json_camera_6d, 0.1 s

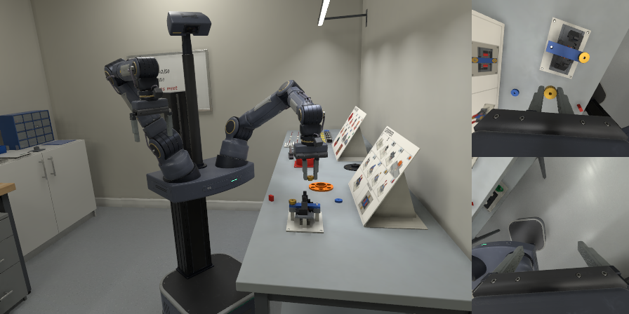R -280 -74 1108, 6 97 25, -78 20 -60, 110. L 269 70 1166, 6 97 25, -100 5 3, 25. Base. Camera 511, -6 -97 -25
{"right": {"position": [-0.280, -0.074, 1.108], "rotation": [0.629, 0.155, -0.762, -0.775, 0.201, -0.599], "gripper": 0.110}, "left": {"position": [0.269, 0.070, 1.166], "rotation": [-0.015, 0.255, -0.967, -0.998, 0.050, 0.028], "gripper": 0.025}, "base": [0.000, 0.000, 0.000]}

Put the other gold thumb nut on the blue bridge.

{"right": {"position": [-0.280, -0.074, 1.108], "rotation": [0.629, 0.155, -0.762, -0.775, 0.201, -0.599], "gripper": 0.110}, "left": {"position": [0.272, 0.087, 1.113], "rotation": [0.081, 0.242, -0.967, -0.995, 0.077, -0.064], "gripper": 0.000}, "base": [0.000, 0.000, 0.000]}
